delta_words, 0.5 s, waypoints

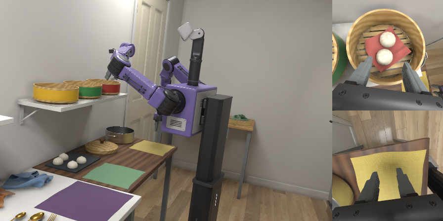R 13 550 2179, 0 100 0, 95 0 -30, 40. L -314 179 1896, -43 84 34, 59 -2 81, 66. Base. Camera 1457, 2 18 98, 99 -11 0

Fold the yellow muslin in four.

R right 0 L right 83 up 8 near 21 tipaway 6 ccw 16 tipright 10 close 8
